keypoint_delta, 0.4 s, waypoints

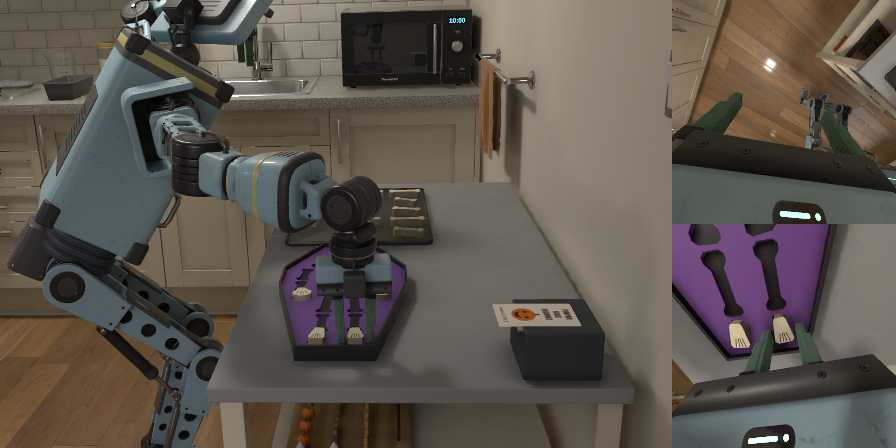R 13 524 1063, 0 100 1, 100 0 2, 33. L -276 234 2311, 0 100 0, 32 0 -95, 110. Base. Camera 555, -1 31 95, 100 3 0

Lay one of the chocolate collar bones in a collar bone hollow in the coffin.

R500490500493501499507501501 L500500500 B500500500
